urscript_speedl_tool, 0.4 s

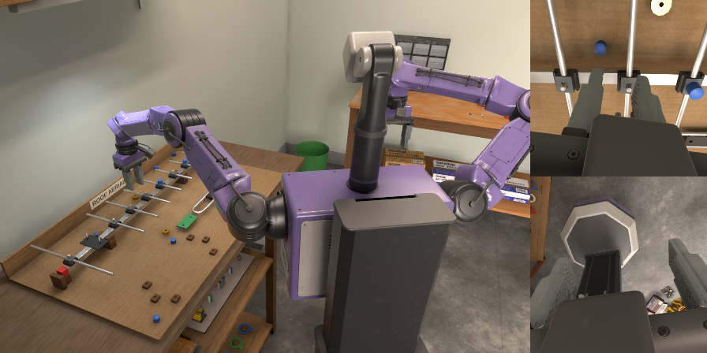R 358 559 1102, 0 100 0, 99 0 11, 94. L -441 736 1171, 1 100 0, 55 0 84, 31. Base. Camera 859, 0 52 85, 100 1 0

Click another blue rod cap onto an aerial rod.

speedl(in_tool([0.000, 0.000, 0.000, 0.00, 0.00, 0.00]), a=5) # right
rq_move(0) # right
speedl(in_tool([0.007, -0.041, 0.010, -0.01, 0.00, -0.27]), a=5) # left
rq_move(172) # left
set_base([0.000, 0.000, 0.000])
